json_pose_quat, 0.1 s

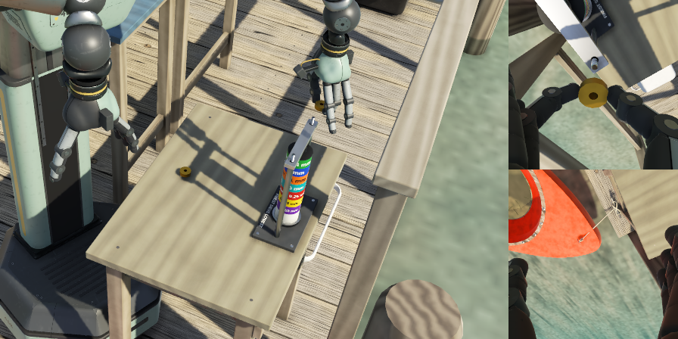R 496 -244 433, 0 0 -100, 0 100 0, 126, tips 0 -75 145, 23 74 147, 0 74 147, -23 74 147. L 560 323 321, 0 0 -100, -96 27 0, 24, tips 0 22 144, 23 -85 143, 0 -20 146, -23 -78 145. Base. Camera 1297 -751 1334, -46 55 -70, 69 72 11
{"right": {"position": [0.496, -0.244, 0.433], "rotation": [0.000, 0.000, -1.000, 0.000], "gripper": 0.126, "thumb": [0.000, -0.075, 0.145], "index": [0.023, 0.074, 0.147], "middle": [0.000, 0.074, 0.147], "ring": [-0.023, 0.074, 0.147]}, "left": {"position": [0.560, 0.323, 0.321], "rotation": [0.001, -0.606, 0.796, 0.000], "gripper": 0.024, "thumb": [0.000, 0.022, 0.144], "index": [0.023, -0.085, 0.143], "middle": [0.000, -0.020, 0.146], "ring": [-0.023, -0.078, 0.145]}, "base": [0.000, 0.000, 0.000]}

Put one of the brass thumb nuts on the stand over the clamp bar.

{"left": {"position": [0.559, 0.319, 0.318], "rotation": [0.001, -0.605, 0.796, -0.001], "gripper": 0.008, "thumb": [0.000, 0.015, 0.142], "index": [0.023, -0.089, 0.140], "middle": [0.000, -0.009, 0.143]}}
